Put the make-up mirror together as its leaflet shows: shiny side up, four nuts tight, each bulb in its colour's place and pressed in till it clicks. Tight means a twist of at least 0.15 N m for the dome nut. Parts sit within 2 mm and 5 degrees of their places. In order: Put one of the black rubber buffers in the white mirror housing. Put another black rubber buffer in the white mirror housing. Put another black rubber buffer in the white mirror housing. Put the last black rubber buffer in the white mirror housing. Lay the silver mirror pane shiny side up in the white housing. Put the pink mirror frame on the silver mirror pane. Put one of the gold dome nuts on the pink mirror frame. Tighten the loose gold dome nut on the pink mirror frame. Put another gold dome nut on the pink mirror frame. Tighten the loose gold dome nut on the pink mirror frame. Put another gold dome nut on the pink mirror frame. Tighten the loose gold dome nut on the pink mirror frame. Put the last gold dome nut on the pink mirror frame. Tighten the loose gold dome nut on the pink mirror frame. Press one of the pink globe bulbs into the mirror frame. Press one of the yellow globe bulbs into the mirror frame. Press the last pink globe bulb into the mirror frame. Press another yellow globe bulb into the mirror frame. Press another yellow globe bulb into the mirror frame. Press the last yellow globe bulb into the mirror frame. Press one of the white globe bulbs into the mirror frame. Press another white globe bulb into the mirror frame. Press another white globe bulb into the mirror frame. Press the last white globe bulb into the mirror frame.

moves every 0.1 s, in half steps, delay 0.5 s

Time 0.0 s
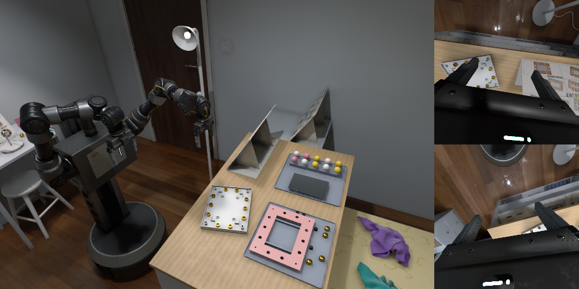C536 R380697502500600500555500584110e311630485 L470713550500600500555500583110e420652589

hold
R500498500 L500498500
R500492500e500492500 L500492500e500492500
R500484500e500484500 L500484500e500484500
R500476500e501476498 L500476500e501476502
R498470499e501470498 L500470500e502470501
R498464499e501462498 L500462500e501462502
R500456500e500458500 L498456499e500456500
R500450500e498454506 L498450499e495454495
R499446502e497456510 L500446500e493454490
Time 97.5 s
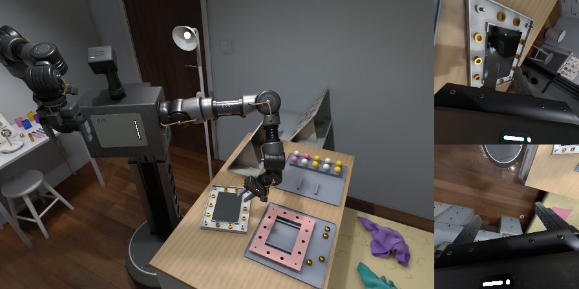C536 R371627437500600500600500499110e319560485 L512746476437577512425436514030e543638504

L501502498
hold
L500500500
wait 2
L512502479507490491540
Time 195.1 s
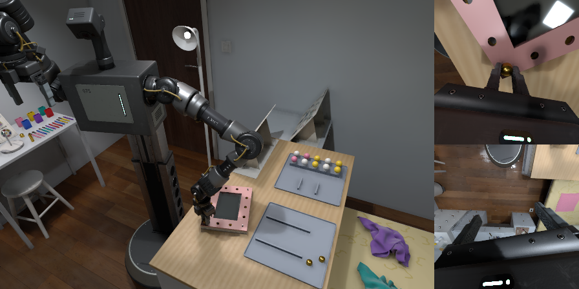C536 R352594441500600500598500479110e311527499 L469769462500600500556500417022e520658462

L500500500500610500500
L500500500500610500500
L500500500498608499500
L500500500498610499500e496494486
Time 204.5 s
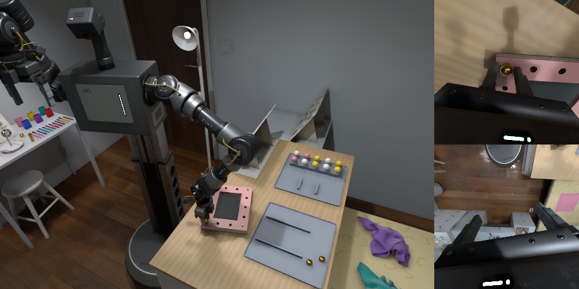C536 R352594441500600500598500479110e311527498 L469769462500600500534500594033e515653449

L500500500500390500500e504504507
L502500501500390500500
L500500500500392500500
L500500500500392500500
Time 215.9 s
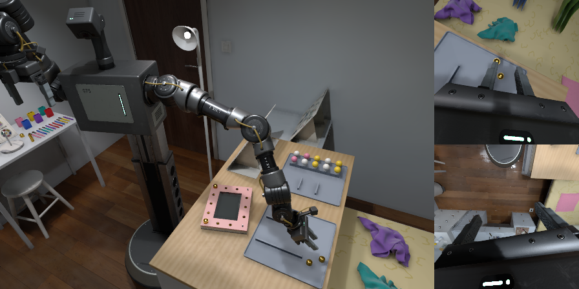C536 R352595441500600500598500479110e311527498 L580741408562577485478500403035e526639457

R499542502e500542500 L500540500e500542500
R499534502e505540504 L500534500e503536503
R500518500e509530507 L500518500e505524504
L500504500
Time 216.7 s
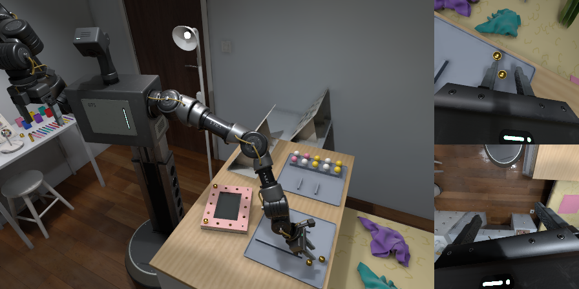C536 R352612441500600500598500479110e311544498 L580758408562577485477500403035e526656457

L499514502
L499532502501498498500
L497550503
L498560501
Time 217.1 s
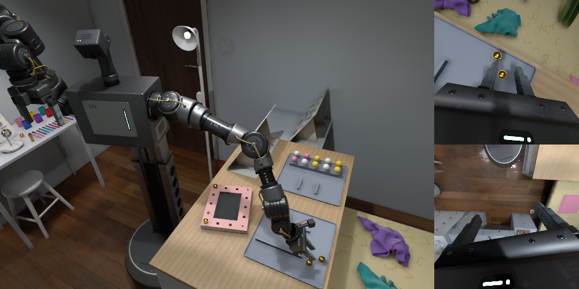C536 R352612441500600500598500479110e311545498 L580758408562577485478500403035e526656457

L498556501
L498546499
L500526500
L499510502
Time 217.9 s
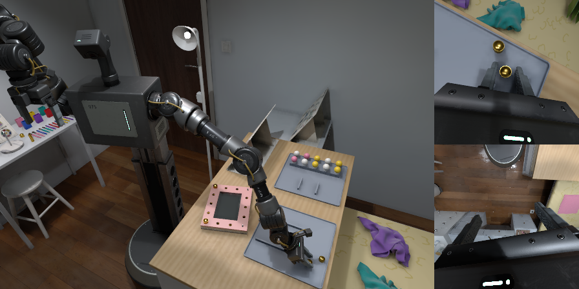C536 R352612441500600500598500479110e311545498 L579773409563576486478500402035e518669453

hold
hold
hold
L500482500
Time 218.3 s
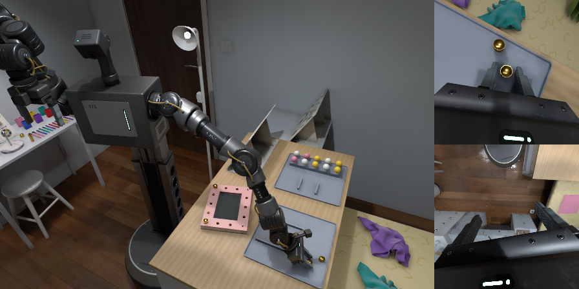C536 R352612441500600500598500479110e311545498 L579774409563576486479500402028e517671452

L500462500
L501444502
L499436502
L500442500
L500458500
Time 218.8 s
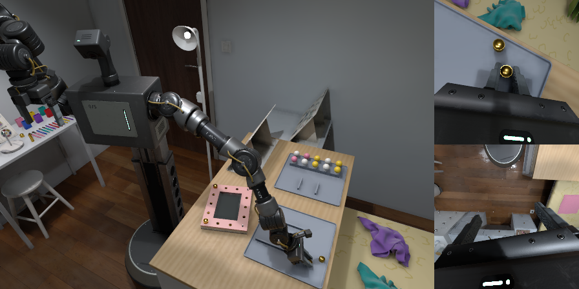C536 R352612441500600500598500479110e311545498 L579774409563576486479500402024e517671452

L501478498
hold
hold
hold
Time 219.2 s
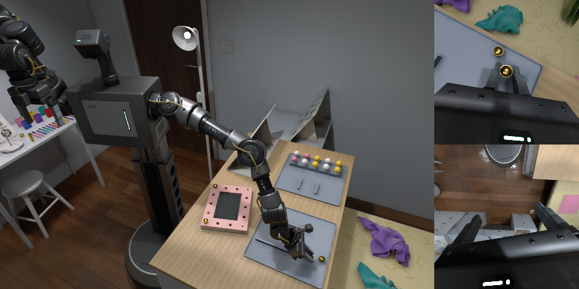C536 R352612441500600500598500479110e311545498 L579762409563576486478500402024e525658457

hold
R499490502e500490500 L498490501e501488498
R499474502e500474500 L498474501e501472498
R498458499e501460502 L500456500e502456501
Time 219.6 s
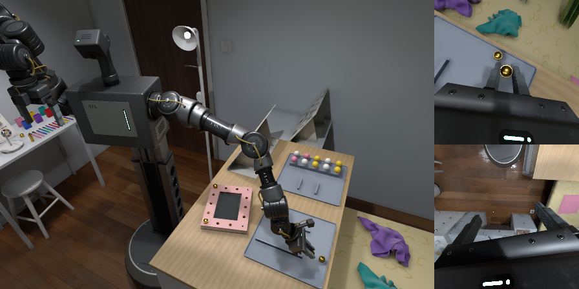C536 R352612441500600500598500479110e311545498 L580758409563576486478500402024e526656458

R498448501e505456504 L499448502e503450503
R499448502e505456504 L500448500e503450503
R499454502e503456503 L500454500e501456502
R500458500e500458500 L500458500e500458500
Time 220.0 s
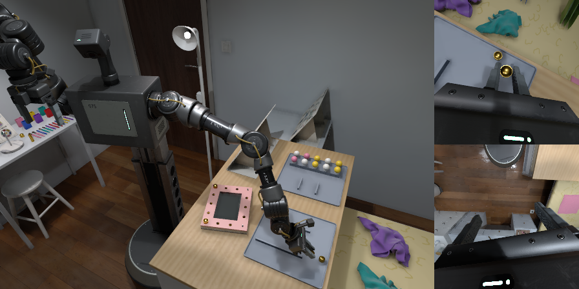C536 R352609441500600500598500479110e311542499 L579755408563576486479500402024e526654457

R501466498e495460495 L500464500e497462497
R500482500e492470491 L498480499e495476495
R498494499
hold
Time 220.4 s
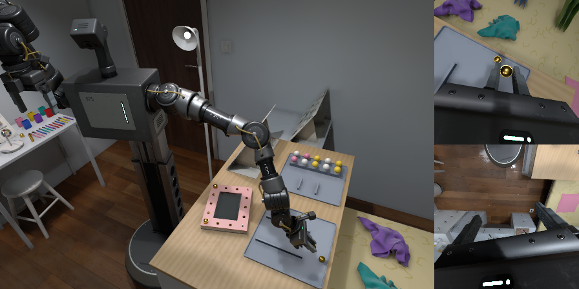C536 R352599441500600500598500479110e312533500 L579745409563576486478500402024e526644458

hold
hold
L488500520499494502500
L473504542499488504500
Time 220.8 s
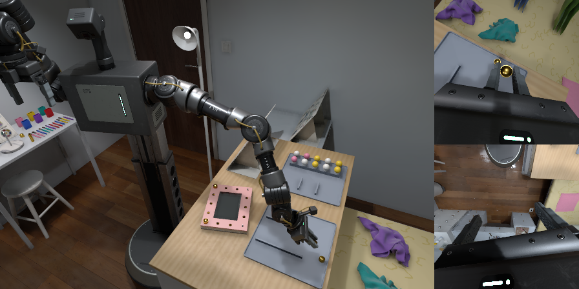C536 R352594441500600500598500479110e311527499 L579740409563576486479500402024e526638457

R498500501 L458508567501480504500
L449512583500474506500
L443512592500470506500
L442512594501470504500
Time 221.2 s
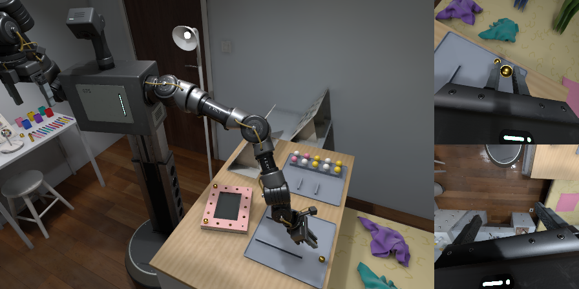C536 R353594441500600500598500479110e311527498 L579741409563576487479500402024e526639457

L440514593501470504500
L442514596501470504500
L441514598501468504500
L440514593501468502500
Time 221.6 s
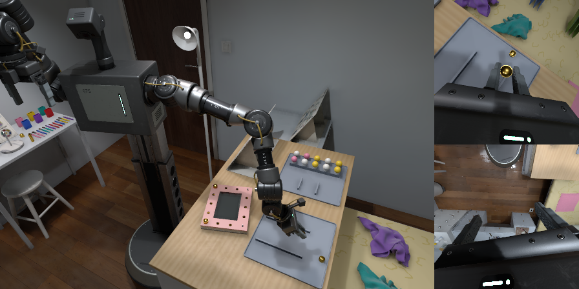C536 R352594441500600500598500479110e311527499 L570743424562579496494499400024e529636462

L440514595501468502500
L440514595504470501500
L440512595504470501500
L438512595502468499500e492518491
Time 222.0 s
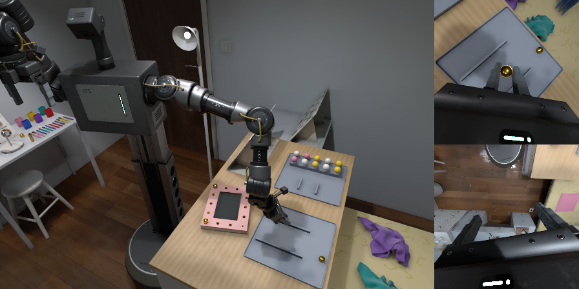C536 R352594441500600500598500479110e311527499 L556746446558581510518499402024e531635466

L440512595502468499500
L440514593502470499500
L440514595505470497500
L440512595505470497500
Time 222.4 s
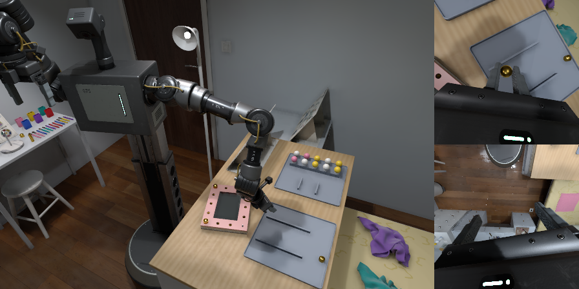C536 R352594441500600500598500479110e311527499 L544748465554581523539500408024e530638467

L441510591503470497500
L444510586504472495500
L455508570504478495500
L469506549503484497500
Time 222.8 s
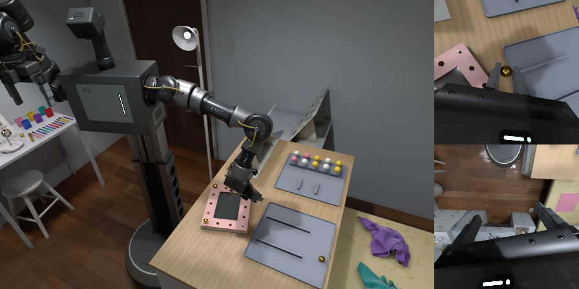C536 R352594441500600500598500479110e311527498 L532751485549579535558500419024e528643466

L485502525
hold
hold
L500500500
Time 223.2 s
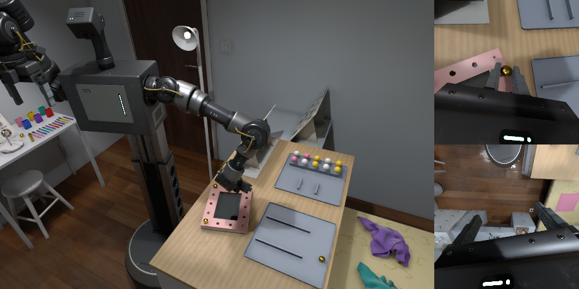C536 R352594441500600500598500479110e311527498 L521753502544577546573500431024e526650466

L501502502
L509508511
L519516522
L524528532
L527536535
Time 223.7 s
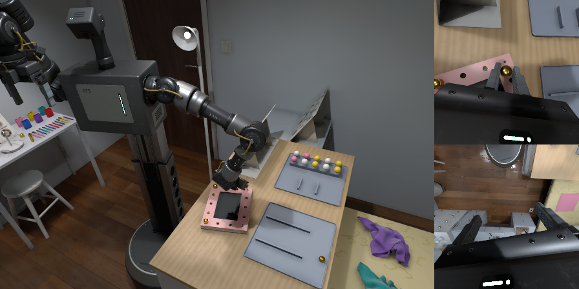C536 R352594441500600500598500479110e311527498 L519754506543577548575500434024e525652466

L518538524e493518502
L508534509
L500522500
L500508500
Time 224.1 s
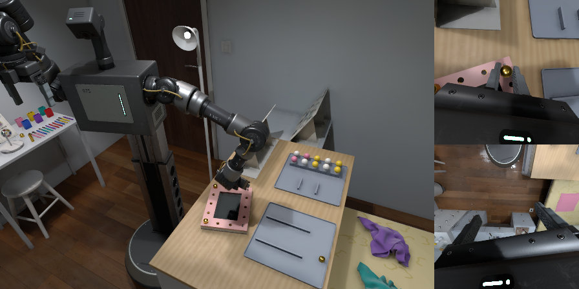C536 R352594441500600500598500479110e311527498 L522757510543576548575500434024e526653468

L500504500
L500508500
L499512502
L498512499
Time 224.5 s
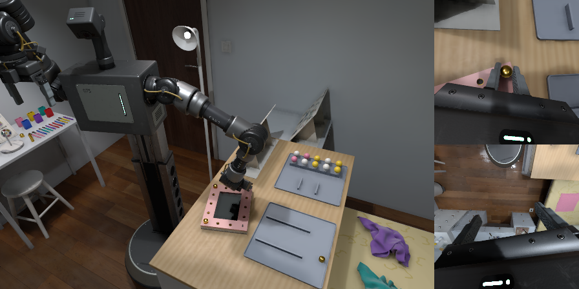C536 R352594441500600500598500479110e311527499 L524764513543576548575500434024e524657468

L498508499
hold
hold
hold
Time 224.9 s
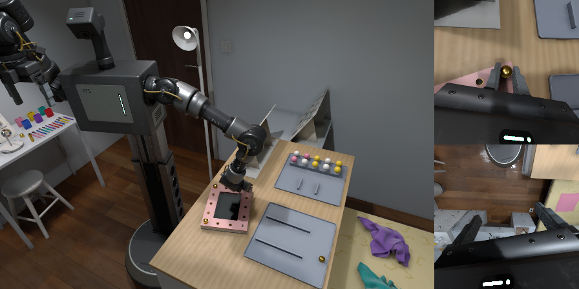C536 R352594441500600500598500479110e311527498 L525765513543576548575500434024e524657468

L501504498499520502500
L501504498499540502500
L501504496500550500500
L501504496500552500500
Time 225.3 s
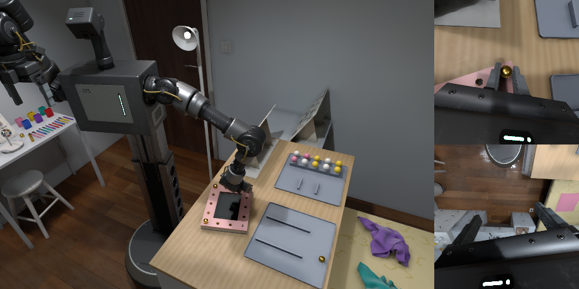C536 R352594441500600500598500479110e311527498 L524766513543576548575500434024e523659468

L501504496499552502500
L501504496499552502500
L501504496499552502500e481528501
L501504496500552500500
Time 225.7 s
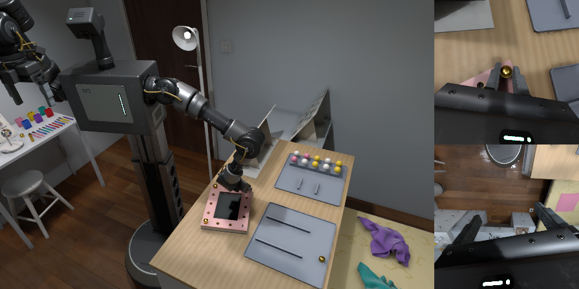C536 R352594441500600500598500479110e311527498 L525766513553576537558500418024e521662468

L499504498500552500500
L499504498502552501500
L499504498502552501500
L501502498502552501500
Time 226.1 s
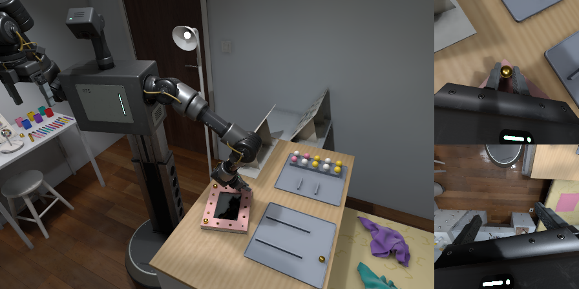C536 R352594441500600500598500479110e311527498 L525766512563577515523500403024e518668469

L501502498502550501500e425568487
L501502496500546500500e434570514
L499502498500548500500
L497502497500552500500
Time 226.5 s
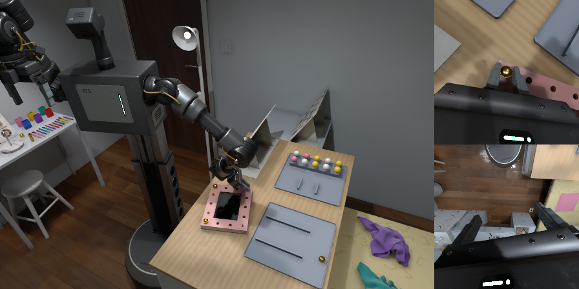C536 R352594441500600500598500479110e311527499 L525766511564576494491500400024e514672468

L497502497500552500500
L496502499502550501500
L496502501502538501500
L498502501501518502515
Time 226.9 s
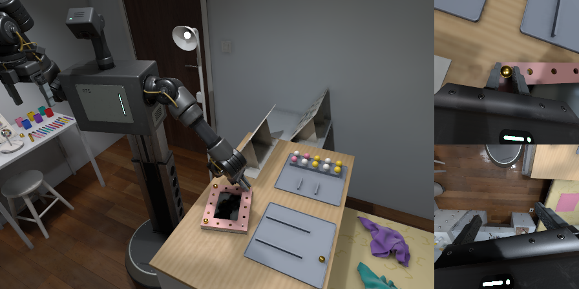C536 R352594441500600500598500479110e311527498 L525766511558576472457500410024e502684467

L498502501502504501509
hold
L500500500500500500500
L500500500
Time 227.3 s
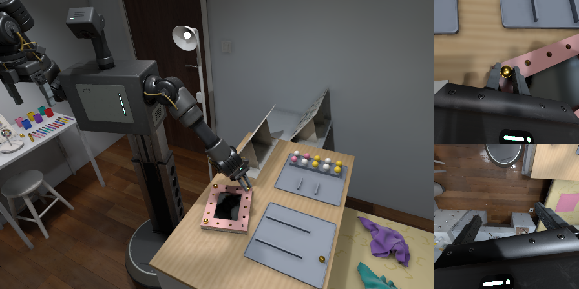C536 R352594441500600500598500479110e311527498 L525766510544576453428500431024e499690476

hold
hold
hold
L502502501500466500500
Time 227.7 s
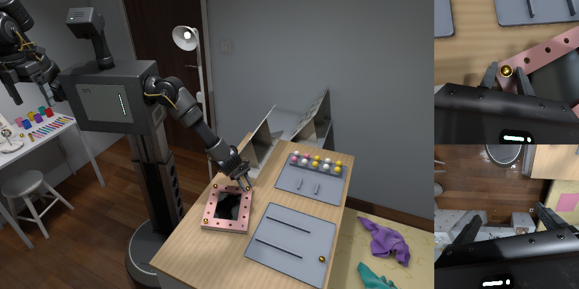C536 R352594441500600500598500479110e311527498 L524767510542577452425500434032e499691478

L504504501500434500500
L502502501500418500500
L503500503501418498500e507460423
L502498507501416498500e538434432
L499500510502416501500e573414465
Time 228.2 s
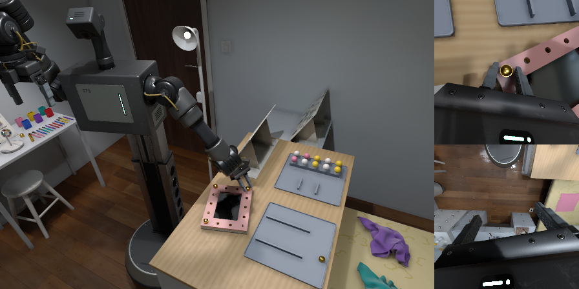C536 R352594441500600500598500479110e311527498 L525767511546577455430500428033e499691477

L497500510501416502500e591408503
L496502505499416502500e587418531
L497500503499418502500
L498498501499418502500
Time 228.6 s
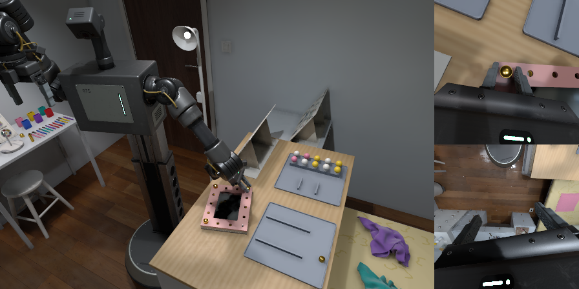C536 R352594441500600500598500479110e311527498 L525767511564576487481499402033e501682463

L496498501499418502500
L496498501502418501500
L495500503502416501500
L497500503499416502500
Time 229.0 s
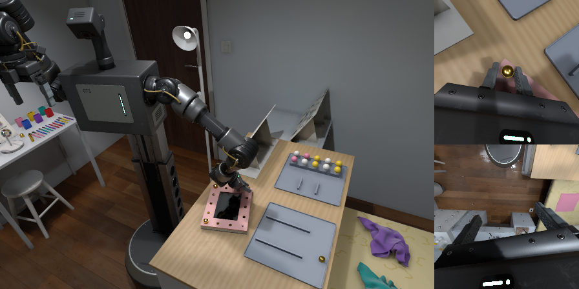C536 R353594441500600500598500479110e311527498 L525767513559576525540499408033e517666466

L497500503500418500500
L496498501500418500500
L494498500500418500500
L496498499500418500500
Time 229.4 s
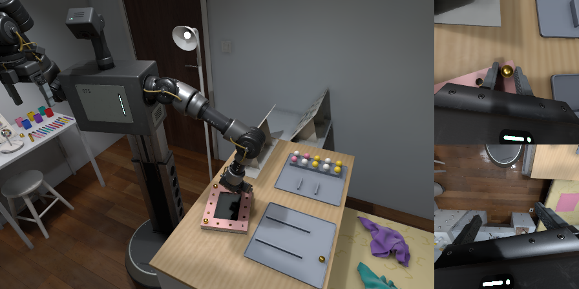C536 R352594441500600500598500479110e311527498 L524767513539576551580500440033e522659467

L496500499499418502500
L498500499499418502500
L498498499500418500500
L498498499498418499500
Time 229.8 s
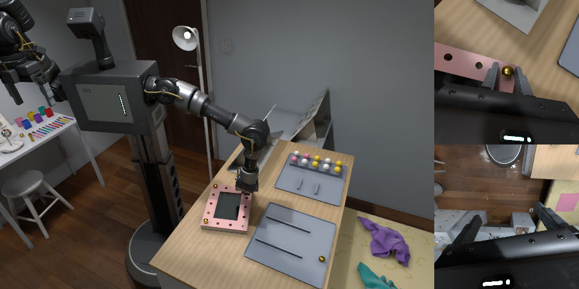C536 R352594441500600500598500479110e311527498 L523767513499576564600499502033e528652472

L496500499498418499500
L496500499500422500500
L498498499500450500500
L502498501498482499479
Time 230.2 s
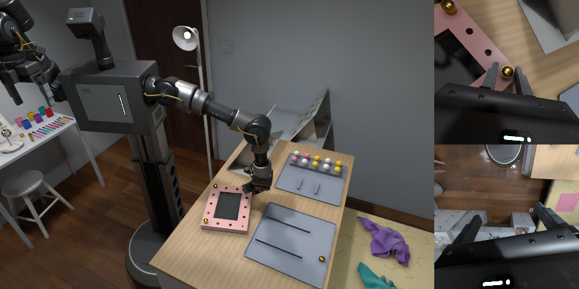C536 R352594441500600500598500479110e311527498 L522767513467576556586500551033e530651477

L501500498498496499500
hold
hold
hold
